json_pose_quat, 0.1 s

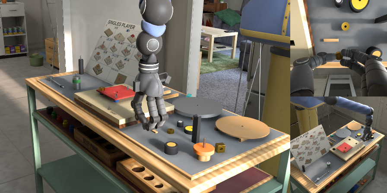R 869 33 47, -1 0 -100, 10 100 0, 11, tips 0 -19 158, 15 15 160, -15 15 161. Base. Camera 1512 809 500, -60 -73 -33, -78 62 3
{"arm": {"position": [0.869, 0.033, 0.047], "rotation": [0.003, -0.048, -0.999, 0.002], "gripper": 0.011, "thumb": [0.000, -0.019, 0.158], "index": [0.015, 0.015, 0.160], "middle": [-0.015, 0.015, 0.161]}, "base": [0.000, 0.000, 0.000]}

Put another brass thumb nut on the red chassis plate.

{"arm": {"position": [0.867, 0.022, 0.057], "rotation": [0.003, 0.035, -0.999, 0.002], "gripper": 0.000, "thumb": [0.000, -0.012, 0.155], "index": [0.015, 0.008, 0.157], "middle": [-0.015, 0.009, 0.158]}}
